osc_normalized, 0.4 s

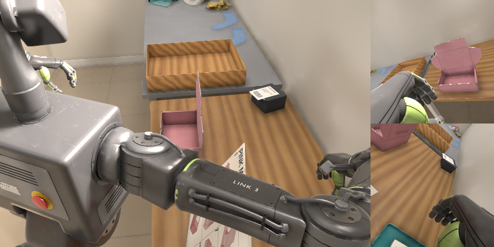R 344 -583 976, 0 1 -100, 90 43 0, 56, tips 15 11 125, 21 82 125, 4 82 125, -13 82 122, -28 85 109. L 363 268 1105, 5 -36 -93, -79 55 -25, 31, tips 15 -24 125, 21 -70 125, 4 -69 125, -13 -70 122, -27 -72 109. Base. Camera -298 -444 1639, 72 31 -62, 37 -93 -3

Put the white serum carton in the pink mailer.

[-0.030, -0.157, -0.468, 0.000, 0.000, 0.000, -0.17, 0.000, 0.000, 0.000, 0.000, 0.000, 0.000, 0.000, 0.000, 0.000, 0.000, 0.000, 0.000, 0.000, 0.000, 0.000, 0.000, -0.002, 0.000, 0.000, 0.000, 0.000, 0.37, 0.000, 0.000, 0.000, 0.000, 0.000, 0.000, 0.000, 0.000, 0.000, 0.000, 0.000, 0.000, 0.000, 0.000, 0.000, 0.000, 0.000, 0.000]
